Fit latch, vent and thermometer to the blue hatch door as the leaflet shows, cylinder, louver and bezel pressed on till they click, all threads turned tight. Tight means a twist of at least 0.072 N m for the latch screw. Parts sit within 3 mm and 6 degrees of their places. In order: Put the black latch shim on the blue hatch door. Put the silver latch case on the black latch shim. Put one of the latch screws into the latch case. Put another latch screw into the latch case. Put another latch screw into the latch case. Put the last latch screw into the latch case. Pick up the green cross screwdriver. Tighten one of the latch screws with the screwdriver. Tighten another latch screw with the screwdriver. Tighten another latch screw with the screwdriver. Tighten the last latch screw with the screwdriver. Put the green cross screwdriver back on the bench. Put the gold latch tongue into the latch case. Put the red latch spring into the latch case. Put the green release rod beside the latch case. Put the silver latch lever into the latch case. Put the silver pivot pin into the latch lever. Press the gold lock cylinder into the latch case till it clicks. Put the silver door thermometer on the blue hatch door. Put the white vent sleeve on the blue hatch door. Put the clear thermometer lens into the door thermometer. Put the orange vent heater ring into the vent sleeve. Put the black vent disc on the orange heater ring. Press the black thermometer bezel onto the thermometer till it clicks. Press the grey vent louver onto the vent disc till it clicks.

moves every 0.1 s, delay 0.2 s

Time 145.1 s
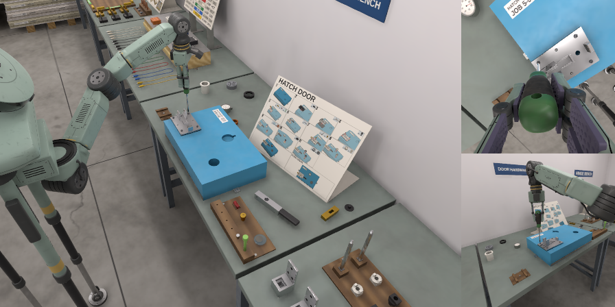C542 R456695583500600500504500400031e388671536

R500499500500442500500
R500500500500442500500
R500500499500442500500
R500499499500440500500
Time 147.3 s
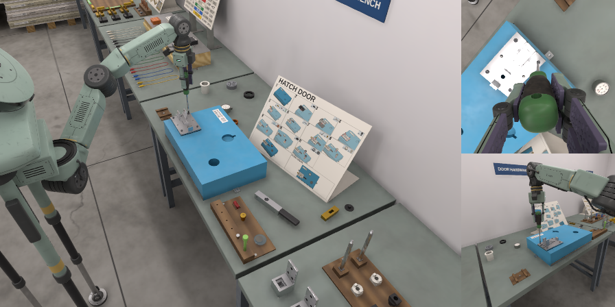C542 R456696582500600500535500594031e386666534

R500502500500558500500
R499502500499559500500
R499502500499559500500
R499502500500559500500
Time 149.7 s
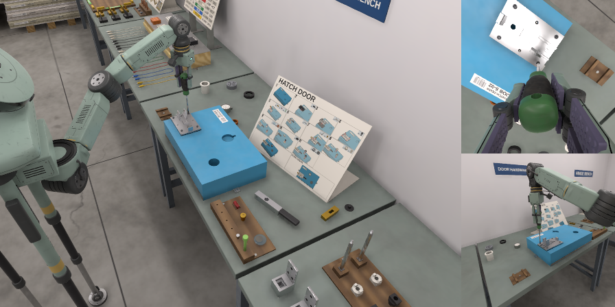C542 R456696583501600500413500550031e388674538

R500499501500442500500
R500500501500442500500
R500500500500441500500
R500499500500442500500
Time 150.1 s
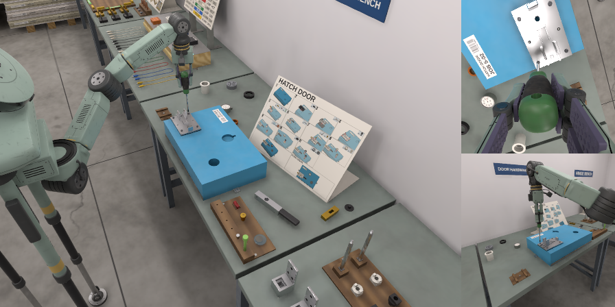C542 R456695583500600500401500484031e388673537

R500499500500442499500
R500500500500442499500
R499500500500440500500
R500500500500441500500
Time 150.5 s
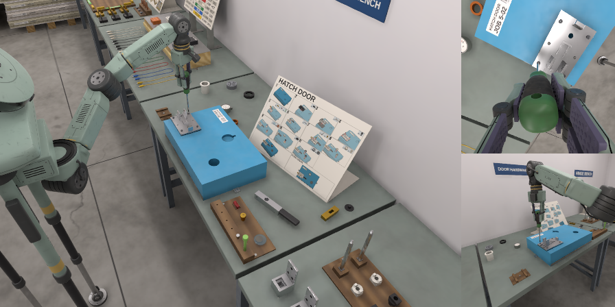C542 R456695583500600500460501408031e388671536

R500500500500442500500
R499500500500440500500
R500499500500442499500
R500499499500441499500
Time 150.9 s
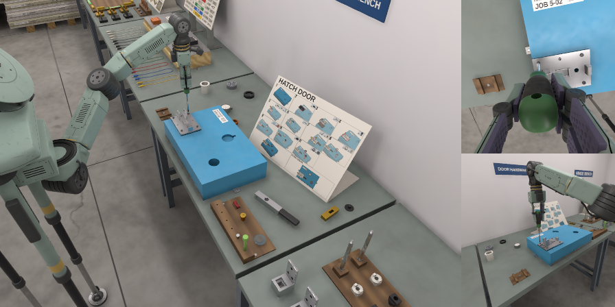C542 R456695583500600500536500407031e388670536

R500500500500442500500
R500500500500441500500
R500500500500441500500
R499499500500442500500
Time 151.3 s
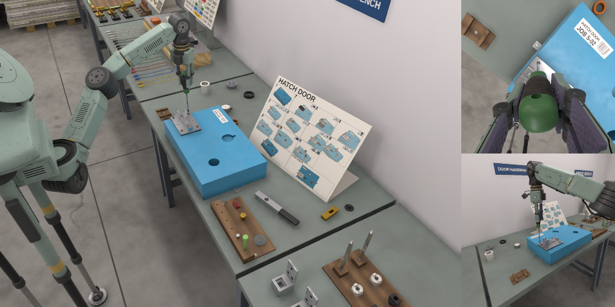C542 R456695583500600500598500482031e387669535

R500499499500442500500
R500500499500440500500
R501500500500442499500
R500500500500445499500
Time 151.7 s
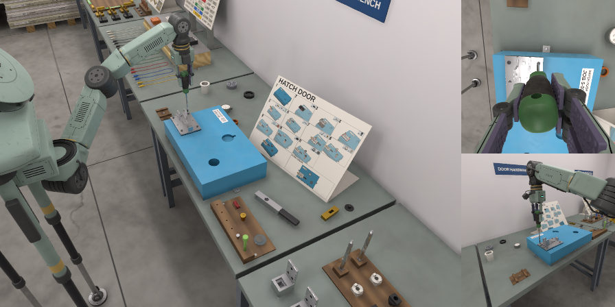C542 R456695582500600500576500565031e387667534

R500499500500465500500
hold
R500500500
R500500500500500500500
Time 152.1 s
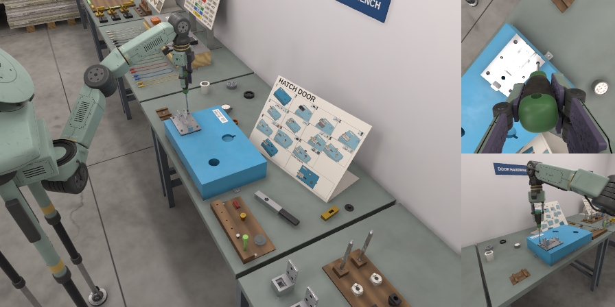C542 R456695582500600500533500594031e387666534

R500500500
R501501499
R501503499499500499500
R501505499
R500506500500504500500
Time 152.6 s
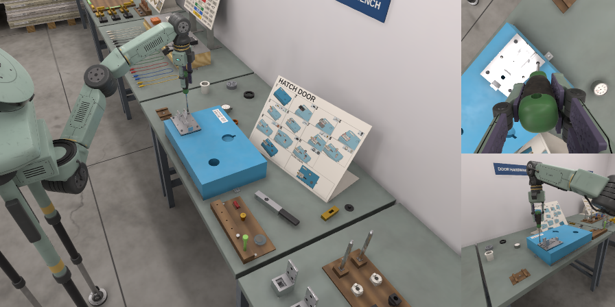C542 R456695582500600500533500595030e387666534

R499504500500525500500
R499505500500547500500
R499505500500558500500
R499505501500558500500
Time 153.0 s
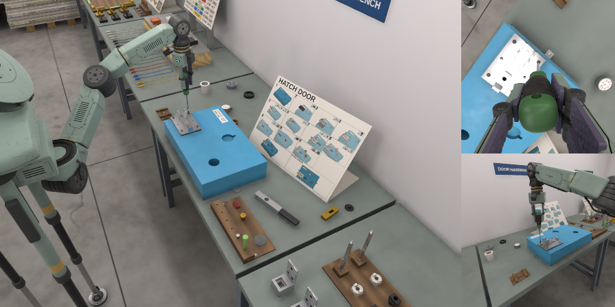C542 R456696582501600500556500583030e386667535

R499505501500560500500
R500505501500560500500
R500505501500559500500
R500505502500559500500
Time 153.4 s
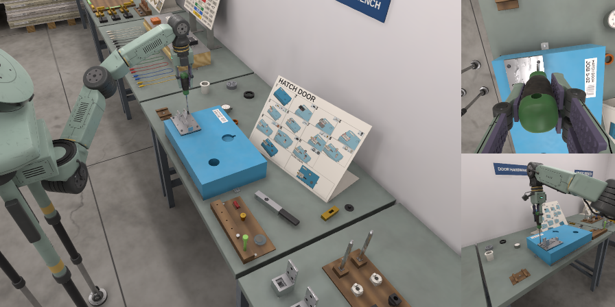C542 R456696582501600500598499520030e385669536

R500505502500559500500
R501505502500559500500
R501505502500559500500
R501505502499559499500
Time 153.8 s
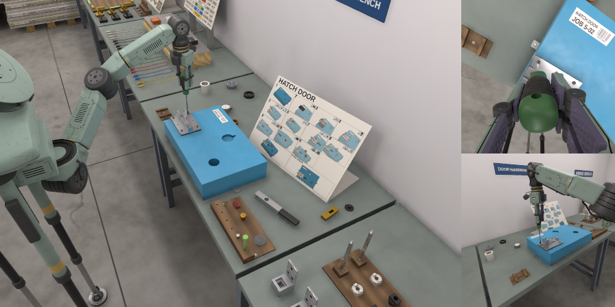C542 R455696582500600500569500428030e386671537

R501505502499560499500
R501505501499560500500
R502505500499559500500
R501505500499560500500
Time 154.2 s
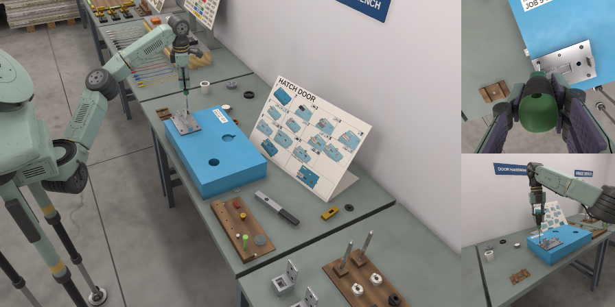C542 R455696583500600500487500401031e387672537

R501505500499560500500
R501505500499559500500
R501505500499559500500
R500505500500559500500
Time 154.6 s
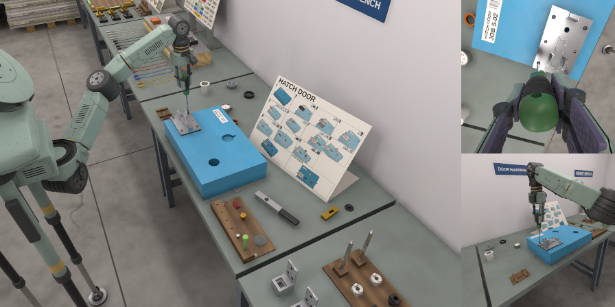C542 R456696583501600500414501448031e387673538

R500505500500560500500
R500504500499556501500
R501500500499535501500
R500496500500509500500
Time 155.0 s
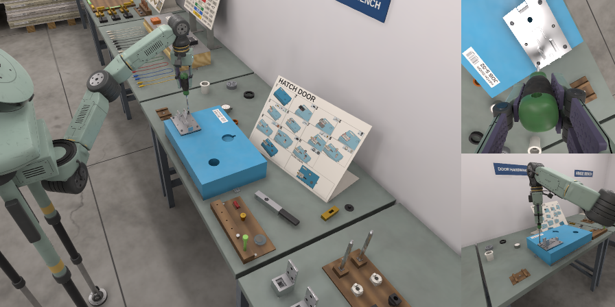C542 R456696582501600500406501533030e387674538

R500494500500477500500
R499496500500453500500
R500499500500444500500
R500500501499442500500
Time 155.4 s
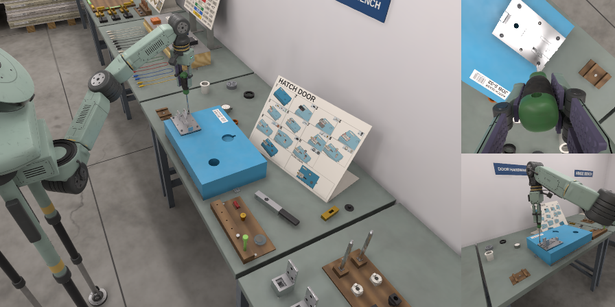C542 R456695582501600500404501528031e388673537

R500500500499441500500
R500500500500441500500
R500499501500442500500
R500499500500442500500
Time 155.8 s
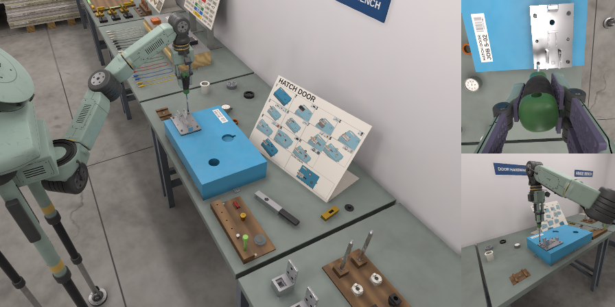C542 R456695582500600500418500443031e388672537

R500500500500441500500
R499500500500441500500
R499500500499442500500
R500500500499441500500
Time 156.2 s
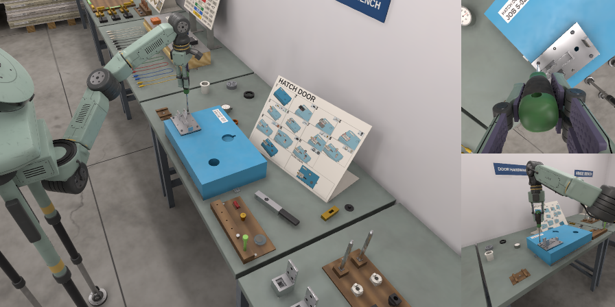C542 R456695583501600500493500400031e387671536

R500500500500440500500
R500499499500441500500
R499499500500441500500
R499500500499440500500
